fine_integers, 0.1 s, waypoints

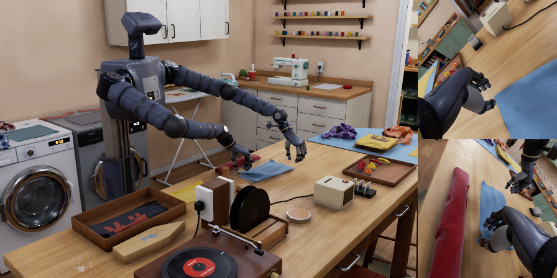R 507 142 30, 4 -1 -100, 72 69 2, 27, tips 15 26 124, 21 68 125, 4 67 125, -13 68 122, -28 71 109. L 722 292 55, 0 0 -100, -91 41 0, 30, tips 15 -24 124, 21 -69 125, 4 -70 125, -12 -69 122, -28 -72 109. Base. Camera 1136 -1514 734, -41 86 -30, 90 43 -2
50675,14202,3049,12112,28533,52,2681,1527,2572,12440,2108,6756,12545,383,6750,12521,-1256,6822,12155,-2775,7066,10888,72186,29173,5477,-17058,26373,28,3005,1484,-2436,12436,2109,-6930,12531,412,-6952,12503,-1228,-6945,12153,-2777,-7203,10930,0,0,0

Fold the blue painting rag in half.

50869,14302,2207,11651,28723,62,2630,1525,2571,12441,2056,6753,12590,361,6669,12507,-1250,6802,12123,-2767,7073,10885,72157,29175,5517,-17057,26374,29,3108,1465,-2312,12446,2117,-6995,12519,408,-6979,12504,-1225,-6951,12150,-2763,-7203,10930,-1,0,7
